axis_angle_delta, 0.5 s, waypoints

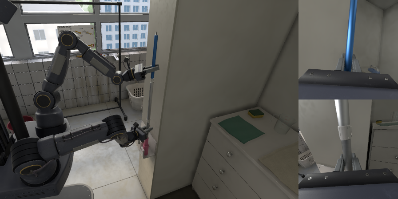R 647 154 839, 85 50 -13, 51 -86 0, 19. L 650 141 1284, 92 -20 35, -22 -98 1, 17. Base. Camera 344 -795 1715, 24 80 -55, 97 -24 7

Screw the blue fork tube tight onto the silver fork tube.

right position: -0.7 0.7 0.0; rotation: 0.00 0.01 1.00 34.0; gripper: 1.1
left position: -0.5 -1.0 0.0; rotation: 0.01 -0.01 -1.00 38.4; gripper: 1.0
base: 0.0 0.0 0.0
